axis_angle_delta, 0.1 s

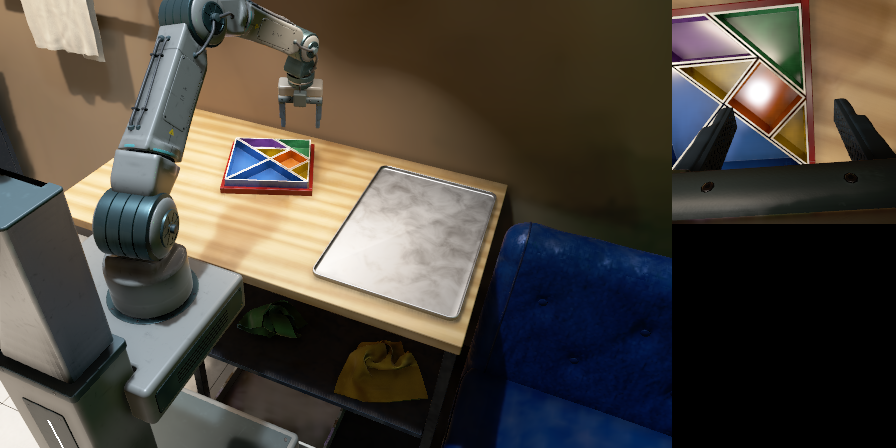R 695 -3 146, 12 6 -99, 39 -92 -1, 80. Base. Camera -472 -555 834, 73 27 -63, 38 -92 4

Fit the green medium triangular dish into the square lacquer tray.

position: -4.2 -0.1 1.5; rotation: -0.44 0.90 0.00 4.3
base: 0.0 0.0 0.0
